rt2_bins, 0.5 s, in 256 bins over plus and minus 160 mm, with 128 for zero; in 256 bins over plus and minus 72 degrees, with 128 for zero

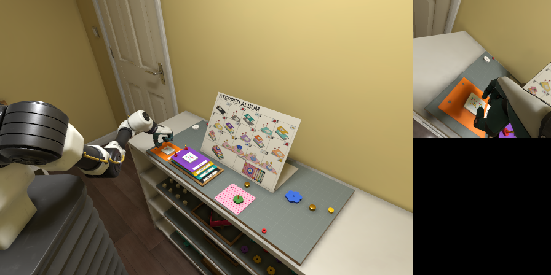R 627 -223 863, 0 0 -100, 79 -61 0, 11, tips 18 29 107, 18 65 108, 7 44 74, -10 40 66, -22 39 59. Base. Camera -361 -538 1558, 83 9 -56, 5 -100 -8

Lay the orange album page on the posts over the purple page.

0 127 127 128 128 128 128 227 128 128 128 128 128 128 128 128 128 128 128 128 128 128 128 146 154 123
